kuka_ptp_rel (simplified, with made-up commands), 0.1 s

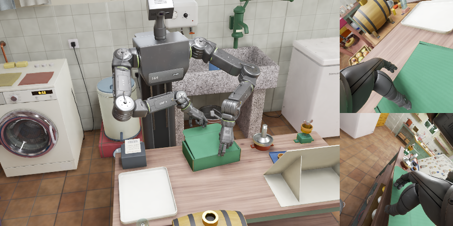R joints 67 18 -102 122 35 -59 48, 314 101 109, -1 0 -100, 39 92 0, 51, tips 13 8 105, 20 71 106, 5 71 105, -8 34 55, -18 33 50. L joints 63 44 -79 97 65 -62 33, 513 136 100, -31 -2 -95, -87 40 28, 80, tips 12 7 104, 20 -85 105, 6 -85 105, -8 -34 56, -17 -33 50. Torso joints 782. Base. Camera 1541 -433 1004, -81 26 -52, 32 95 -4

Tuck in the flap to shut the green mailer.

R: PTP_REL {A1 -0.84, A2 0.07, A3 -0.65, A4 -0.50, A5 -1.23, A6 0.53, A7 0.16}
R: GRIP(51.0)
L: PTP_REL {A1 -0.43, A2 0.04, A3 -0.14, A4 0.24, A5 -0.52, A6 0.25, A7 0.36}
L: GRIP(79.5)
